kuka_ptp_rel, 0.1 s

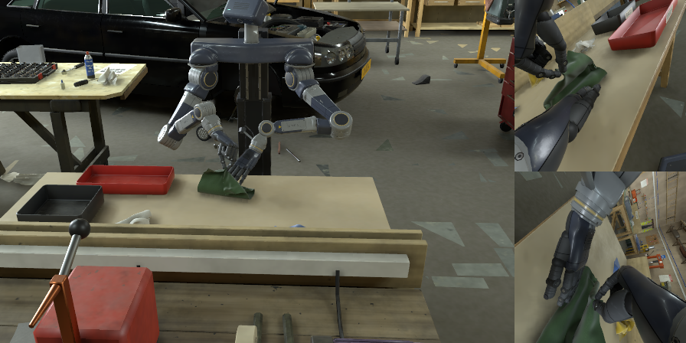R joints 46 38 -69 117 42 -77 -41, 463 -76 927, 47 -11 -88, 23 97 0, 0, tips 15 40 123, 16 54 124, 7 45 63, -11 43 56, -22 42 51. L joints 35 60 -110 112 27 -56 63, 364 -32 822, -10 -15 -98, -82 57 0, 30, tips 55 -104 75, 27 -143 97, 4 -154 101, -18 -145 97, -39 -123 85. Torso joints 562. Base. Camera 2239 151 1744, -90 -5 -43, -6 100 -1

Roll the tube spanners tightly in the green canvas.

R: PTP_REL {A1 0.42, A2 -0.54, A3 -0.49, A4 0.32, A5 -0.42, A6 0.03, A7 -0.10}
L: GRIP(30.5)
L: SET_middle({middle_x -0.1, middle_y -1.2, middle_z -0.8})
